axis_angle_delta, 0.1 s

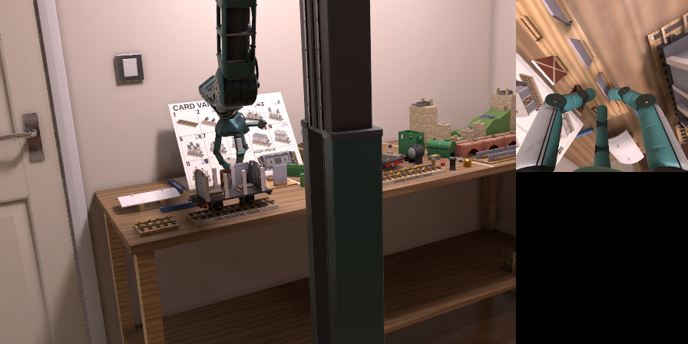R 66 -413 94, 1 -3 -100, 72 70 -2, 24, tips 0 -20 153, 18 10 153, -17 10 153. Base. Camera 263 1100 436, -17 -96 -24, -98 19 -7

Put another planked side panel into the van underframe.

position: 0.0 0.0 -0.8; rotation: -0.45 -0.89 0.00 0.5; gripper: 1.7; thumb: 0.0 0.6 0.0; index: -0.5 -0.3 0.0; middle: 0.5 -0.3 0.0
base: 0.0 0.0 0.0
